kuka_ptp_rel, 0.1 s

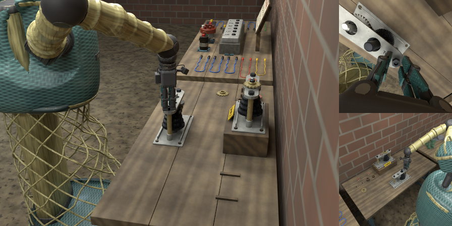R joints 138 53 34 133 -78 -62 -130, 534 -259 167, -1 0 -100, 22 -97 -1, 28. Torso joints 647. Base. Camera 663 -1577 784, -8 89 -44, 100 8 -3

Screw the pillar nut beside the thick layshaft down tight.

PTP_REL {A1 -0.08, A2 0.01, A3 0.00, A4 0.04, A5 -0.08, A6 0.01, A7 -1.85}
GRIP(28.4)
